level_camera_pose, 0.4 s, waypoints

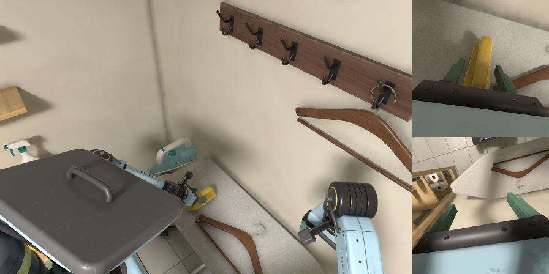R 270 668 327, 0 100 0, -60 0 80, 110. L -50 1098 814, 55 72 41, 60 0 -80, 65. Camera 2048, -1 67 74, 100 2 0
R568667332500600500440500580110 L488775453555572541560500420065

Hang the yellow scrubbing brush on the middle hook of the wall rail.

L488775454556572542560500420025
